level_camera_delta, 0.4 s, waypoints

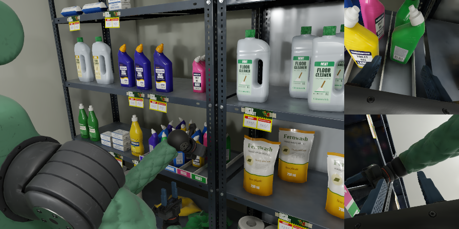R -49 644 1053, 0 -100 0, -64 0 -77, 55. L 120 544 1153, 57 59 57, 71 0 -71, 72. Base. Camera 642, -2 29 96, 100 6 0

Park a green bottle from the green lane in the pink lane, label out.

R500500500 L539491538508509490500 B500500500
